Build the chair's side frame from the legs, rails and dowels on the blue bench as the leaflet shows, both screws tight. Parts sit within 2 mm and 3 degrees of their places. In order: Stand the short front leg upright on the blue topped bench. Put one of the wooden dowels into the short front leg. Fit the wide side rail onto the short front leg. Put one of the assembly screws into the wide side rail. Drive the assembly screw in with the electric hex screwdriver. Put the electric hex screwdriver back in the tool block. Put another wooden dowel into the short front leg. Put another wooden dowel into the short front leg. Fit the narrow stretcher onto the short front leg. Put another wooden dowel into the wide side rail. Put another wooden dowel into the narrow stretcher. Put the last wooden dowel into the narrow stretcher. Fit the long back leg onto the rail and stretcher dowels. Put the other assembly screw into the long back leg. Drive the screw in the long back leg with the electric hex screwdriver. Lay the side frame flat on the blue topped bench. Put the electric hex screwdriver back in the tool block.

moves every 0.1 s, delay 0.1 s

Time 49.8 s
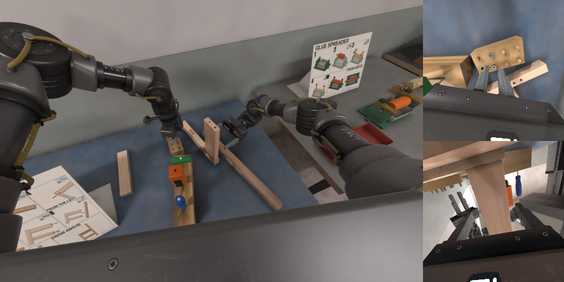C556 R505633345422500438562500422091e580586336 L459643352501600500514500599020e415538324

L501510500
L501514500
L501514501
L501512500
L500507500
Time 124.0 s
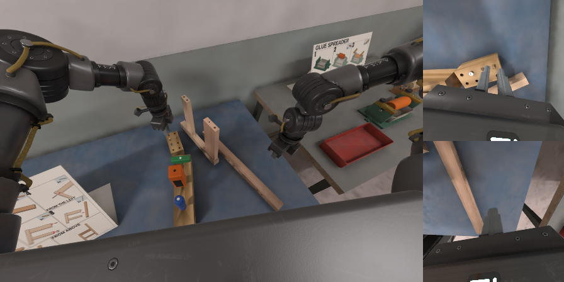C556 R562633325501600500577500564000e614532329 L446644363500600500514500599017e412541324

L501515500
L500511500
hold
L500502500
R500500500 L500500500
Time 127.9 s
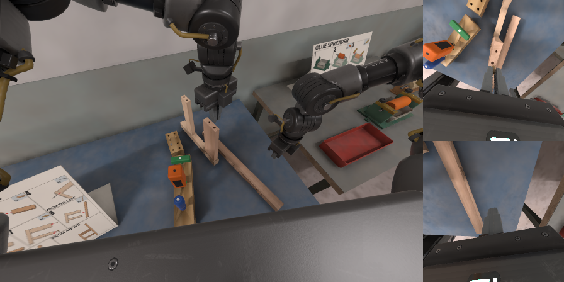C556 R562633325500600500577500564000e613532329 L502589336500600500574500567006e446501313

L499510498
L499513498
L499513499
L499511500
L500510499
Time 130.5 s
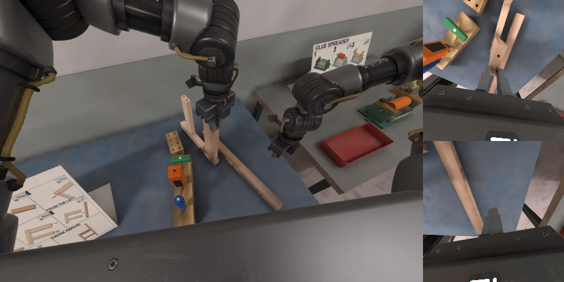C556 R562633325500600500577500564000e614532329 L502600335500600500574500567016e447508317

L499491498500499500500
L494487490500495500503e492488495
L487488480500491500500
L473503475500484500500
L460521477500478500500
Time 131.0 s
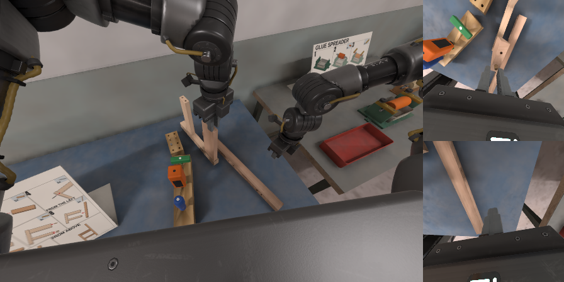C556 R562633325500600500577500564000e613532329 L500596332500600500570500571018e443504315

L452538492499475500500
R499501502500500500500 L448554511498474501500
L502502506499500499500
hold
hold
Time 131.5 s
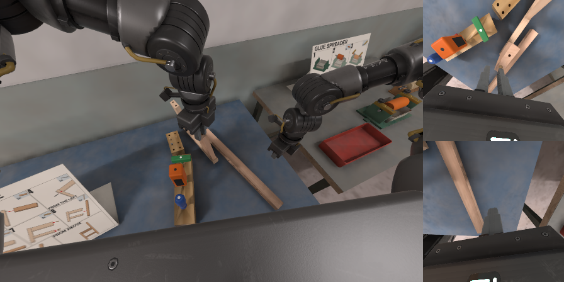C556 R562633326500600501577499564000e614533330 L491597326502600502554497584018e432506318

hold
hold
hold
hold
hold
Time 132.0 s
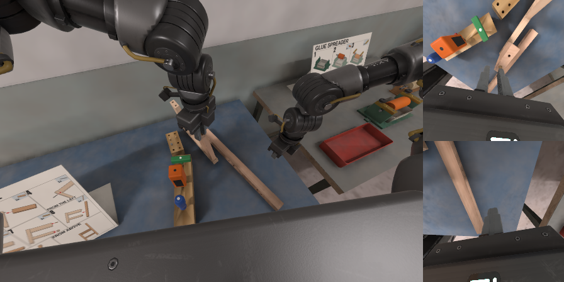C556 R562633326500600501577499564000e614532329 L491597325503600501554498584018e432506317

hold
hold
L501503503
L504503505
L507503507
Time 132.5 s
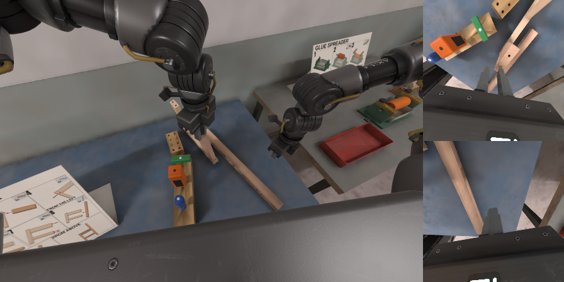C556 R562633326500600500577499564000e614532329 L491597326502600501554498584018e432506317

L509504509
L511504510
L512504511
L513504512
L512505512
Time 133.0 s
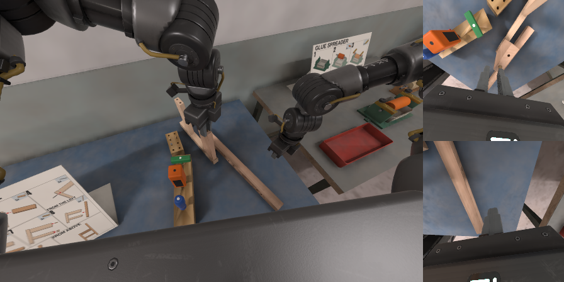C556 R562633326500600501577499564000e614532329 L495597329502600501554497584018e436506317

L511505510
L508505508
L505505506
L503505504
L501505503
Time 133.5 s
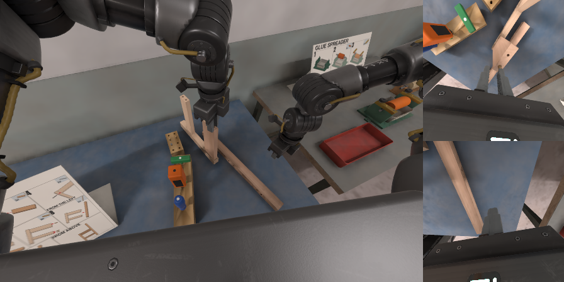C556 R562633326500600500577500564000e614532329 L501596333503600501554497584018e442507317

L500505502
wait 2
L499503501
L499499501
L498490502
L494479505500496500500
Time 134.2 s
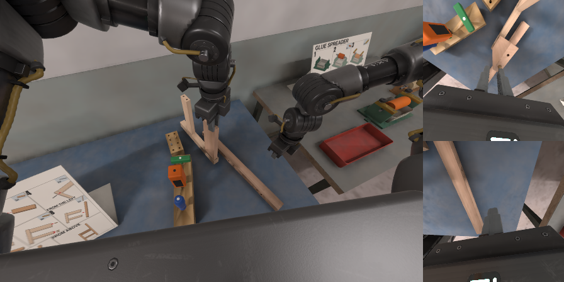C556 R562633325500600500577500564000e614532329 L501596334502600501554498584018e442507317

L481472511499486501500
L467473518499476501500e476485494
L454485527499468501500e468490496
L446501531499463501500e466497498
L446521531499463501500e468512505
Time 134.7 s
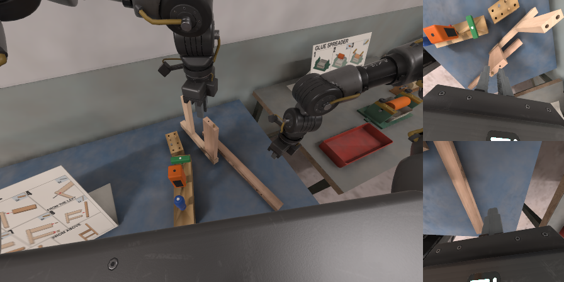C556 R562633326500600500577500564000e614533329 L489586341501600501528499596018e433501314

L451535528499467501500e470525510
L459548524499478501500e475534514
L465555520500488501500e480538514
L472561516500495500500e483545515
L477564513
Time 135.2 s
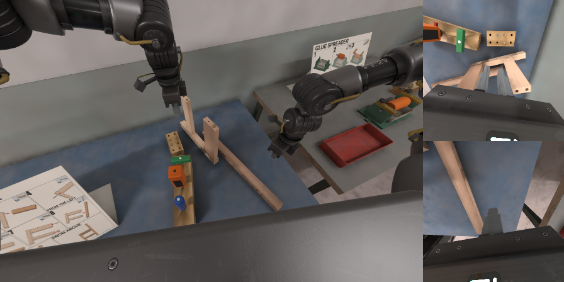C556 R562633325500600500577500564000e614532329 L466604354500600499481501598018e420513319

L482566511501500500500
L485565509
L490557506
L494545504
L498527502
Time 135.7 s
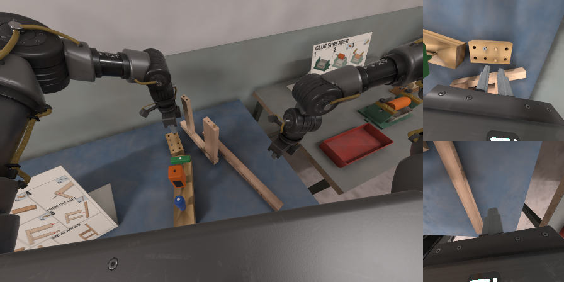C556 R562633325500600500577500564000e614533329 L457636359500600499479501598018e416537324

L500512500
L500503500
L500501500
hold
hold
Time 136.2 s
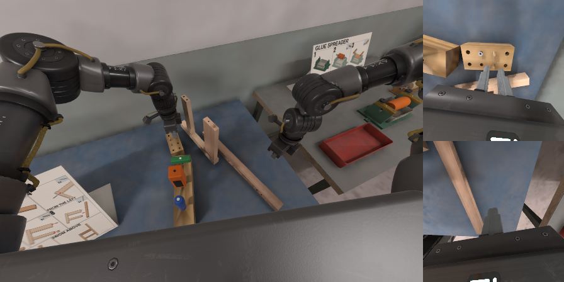C556 R562633325500600500577500564000e614533329 L456643360500600500479500598018e416542325

hold
L500503499
L500506499
L500511500
L500514500e504507501
L500514500
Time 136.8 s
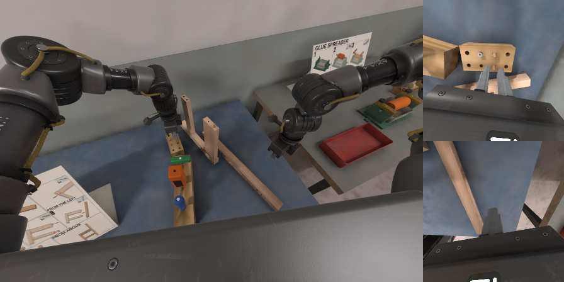C556 R562633325500600500577500564000e614533329 L456645360500600500479500598018e417544325

L500509500
L500504500
hold
hold
L500500499500500500482
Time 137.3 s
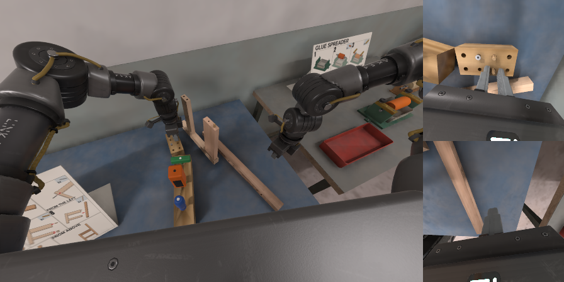C556 R562633325500600500577500564000e614532329 L456649360500600500479500598018e418546326

hold
hold
hold
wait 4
L500498500
L500494500
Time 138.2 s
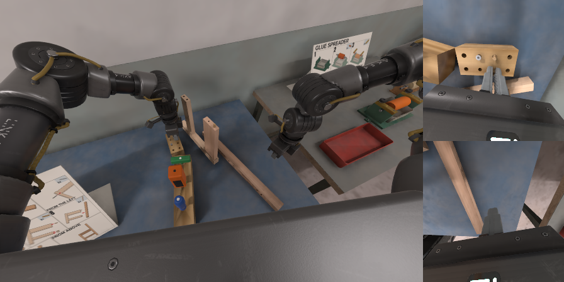C556 R562633325500600500577500564000e614532329 L456649359500600500479500598006e418546325

L500487500
L500480499500501500500
L501471495500503500500
L504464488500507500500
L510456477500515500500
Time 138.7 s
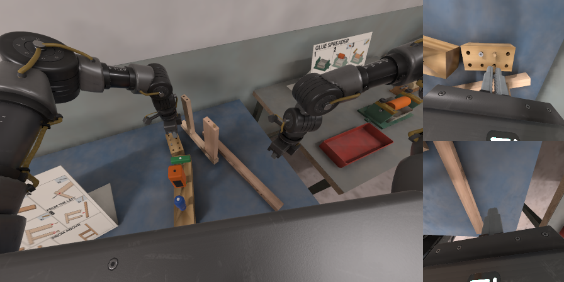C556 R562633325500600500577500564000e614532329 L456642359500600500481500598006e416541325

L515451469499522500500e497455491
L519446471499525500500
L521442478499526500500
L522439490499527500500
L522439503499527500500
